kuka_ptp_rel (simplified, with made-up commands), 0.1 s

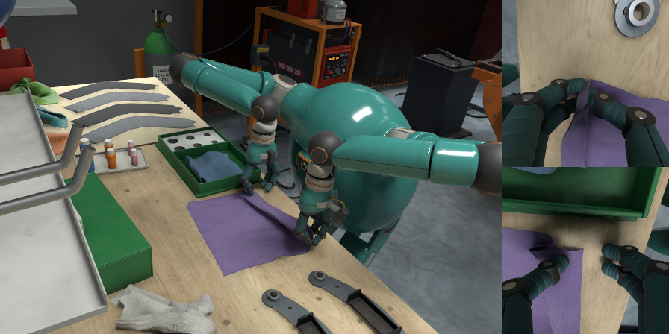R joints 128 49 -76 128 -74 84 106, 330 -24 19, 0 1 -100, -100 0 0, 35, tips 0 -27 146, 12 26 146, -12 26 147. L joints 147 88 -106 133 -68 79 68, 377 221 35, 0 1 -100, 100 0 0, 0, tips 0 4 143, 12 -7 145, -12 -6 146. Torso joints 374. Base. Camera 978 697 654, -56 -66 -51, -79 61 7

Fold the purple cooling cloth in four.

R: PTP_REL {A1 -0.06, A2 -0.06, A3 0.04, A4 -0.34, A5 0.39, A6 0.13, A7 -0.34}
R: GRIP(33.5)
R: SET_thumb({thumb_x 0.0, thumb_y 1.4, thumb_z -0.3})
L: GRIP(0.1)
